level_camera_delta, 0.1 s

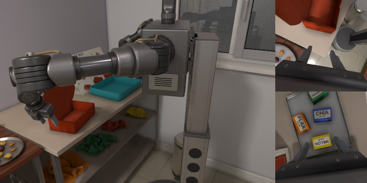R -61 594 1700, 17 93 33, 90 -1 -43, 84. L -409 519 841, 11 91 39, 96 1 -28, 60. Base. Camera 649, 0 40 92, 100 1 0

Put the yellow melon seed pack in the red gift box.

R499512500498499502500 L500500500 B500500500
